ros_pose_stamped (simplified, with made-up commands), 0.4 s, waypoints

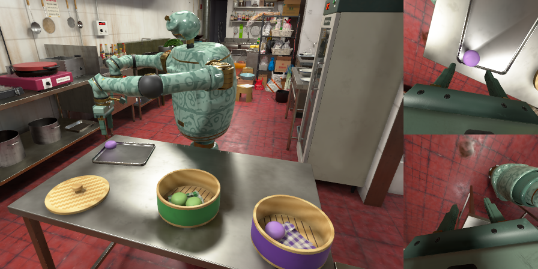R 386 -302 144, 0 0 -100, -96 26 0, 60. L 527 -35 104, -1 0 -100, 57 82 0, 68. Base. Camera 737 1063 554, -51 -75 -42, -83 55 1
right_pose: {position: {x: 0.3857, y: -0.3019, z: 0.1439}, orientation: {x: -0.606, y: 0.795, z: 0.001, w: 0.001}}
right_gripper: {position: 0.0596}
left_pose: {position: {x: 0.5269, y: -0.0351, z: 0.1038}, orientation: {x: -0.301, y: -0.954, z: -0.001, w: 0.004}}
left_gripper: {position: 0.0678}
base: {forward: 0.0000, left: 0.0000, turn_left: 0.000}

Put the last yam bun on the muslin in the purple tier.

right_pose: {position: {x: 0.3856, y: -0.3018, z: 0.1441}, orientation: {x: -0.606, y: 0.795, z: 0.001, w: 0.001}}
left_pose: {position: {x: 0.5288, y: -0.0319, z: 0.0334}, orientation: {x: -0.301, y: -0.954, z: -0.001, w: 0.003}}
